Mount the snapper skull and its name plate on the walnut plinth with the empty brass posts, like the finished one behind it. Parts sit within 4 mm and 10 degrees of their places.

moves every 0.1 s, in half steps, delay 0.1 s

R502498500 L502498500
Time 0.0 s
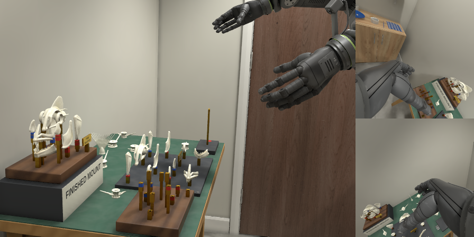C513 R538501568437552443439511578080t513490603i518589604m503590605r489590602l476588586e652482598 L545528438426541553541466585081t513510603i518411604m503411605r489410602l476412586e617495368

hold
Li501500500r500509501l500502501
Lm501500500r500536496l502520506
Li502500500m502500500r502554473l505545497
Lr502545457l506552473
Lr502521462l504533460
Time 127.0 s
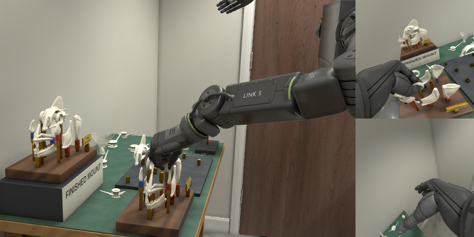C513 R543485631421552469470511595080t513490603i518589604m503590605r489590602l476588586e660465620 L496579466494592539600508497000t512469605i521459605m506457605r491466551l482466546e571521394

Lt503494498i499501499
hold
hold
hold
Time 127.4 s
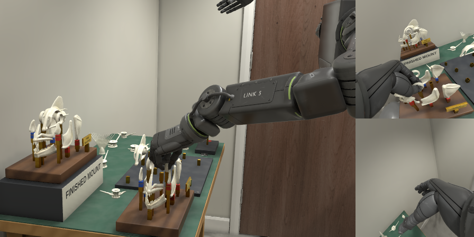C513 R543485631421552469470511595080t513490603i518589604m503590605r489590602l476588586e660465620 L496579466494592539600507497000t512469605i520460605m506457605r491466551l482466546e571520394

hold
Lt502495499
Lt501498499
L502498500t500501500i500499500m500499500
Lt500501500
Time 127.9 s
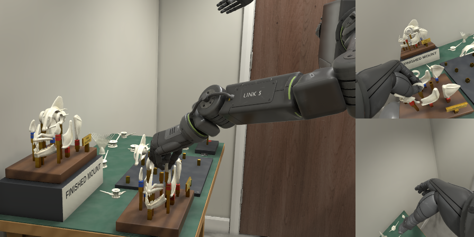C513 R543485631421552469470511595080t513490603i518589604m503590605r489590602l476588586e660465620 L496579466494592539600508497000t512470605i519460605m506456605r491466551l482466546e571520394

Lt500502500i500497501m500497500
Lt501502500i501496501m500497500
Lt501505500i501492502m500494500
Lt501511500i501484501m500490500r500500502l500500501
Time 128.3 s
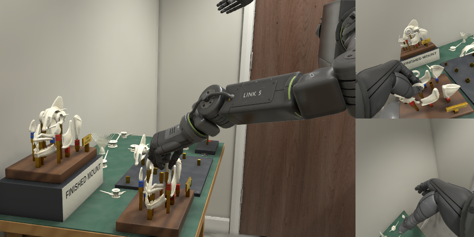C513 R543485631421552469470511595080t513490603i518589604m503590605r489590602l476588586e660465620 L496579466494592539600508497006t512473604i519457606m506452605r491466551l482466546e571520394

Lt501512500i501485501m500491500r500501504
Lt500506500i500488500l500500502
Lt500499500i500495499
Lt500496500i500499499r500500502
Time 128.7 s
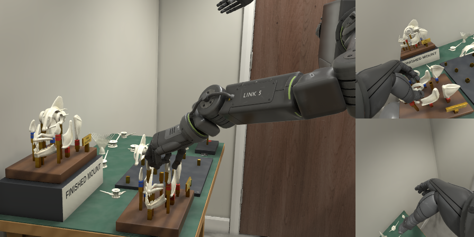C513 R543485631421552469470511595080t513490603i518589604m503590605r489590602l476588586e660465620 L496579466494592539600508497024t513480605i520444606m506444605r491467554l482466548e571520394

Ll500500501
L502496500t500498500
L502494500
L502480502
L502462506l500501501
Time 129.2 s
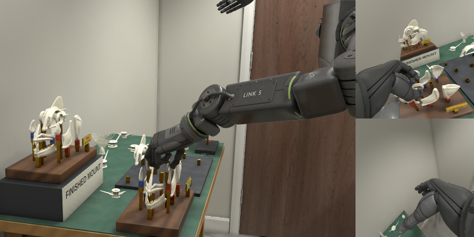C513 R543485631421552469470511595080t513490603i518589604m503590605r489590602l476588586e660465620 L496579466494592539600508497021t513478605i520444605m506444605r491466556l482466549e571520394

L494450530
L487450559
L477464595502502498500l501500501
L471482621504506496500
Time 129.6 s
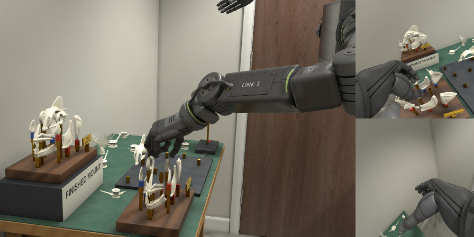C513 R543485631421552469470511595080t513490603i518589604m503590605r489590602l476588586e660465620 L495572472494592539600507497021t513478605i520444605m506444605r491466556l482467549e567523397

L467500634506508496500
L466510638506510496500
L466516640506510496500e418558600
L468518640508510494500
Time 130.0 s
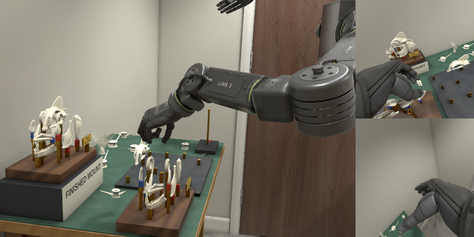C513 R543485631421552469471511595080t513490603i518589604m503590605r489590602l476588586e660465620 L489572493499591542600505492021t513478605i520444605m506444605r491466556l482467550e553534411

L466518640508510494500
L466518640508510496500
L466520638506510496500
L466520638508510496500
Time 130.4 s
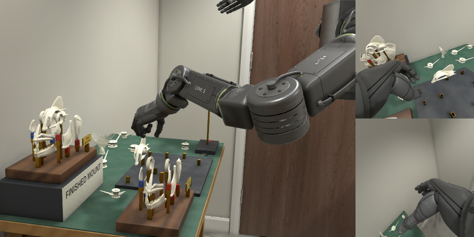C513 R543485631421552469471511595080t513490603i518589604m503590605r489590602l476588586e660465620 L483575517505589546599502486021t513478605i520444605m506444605r491466556l482467550e542541430

L469520626506508496500e457514618
L474518613506508496500e466506606
L481520585e479504585
L487524557e491506562
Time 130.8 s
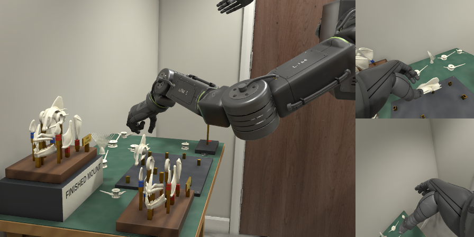C513 R543485632421552469471512595080t513490603i518589604m503590605r489590602l476588586e661465620 L478578539510587548598499481021t513478605i520444605m506444605r491466556l482467550e536542448

L492522530
hold
hold
hold
